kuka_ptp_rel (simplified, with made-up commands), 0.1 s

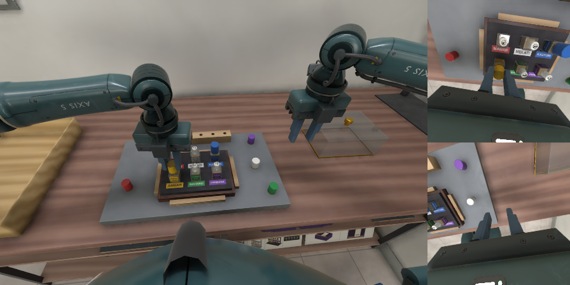R joints 96 59 -90 111 -85 94 -128, 425 -261 157, 0 0 -100, 0 -100 0, 34. L joints 90 28 -90 108 -90 90 -107, 404 65 113, 0 0 -100, -12 -99 0, 21. Torso joints 348. Base. Camera 110 -8 478, 70 -7 -71, -10 -99 0

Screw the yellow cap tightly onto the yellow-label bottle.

R: PTP_REL {A1 -0.05, A2 0.01, A3 -0.03, A4 0.04, A5 -0.05, A6 -0.06, A7 0.02}
L: PTP_REL {A1 0.04, A2 0.01, A3 -0.15, A4 -0.06, A5 0.08, A6 -0.12, A7 -12.16}
L: GRIP(0.3)
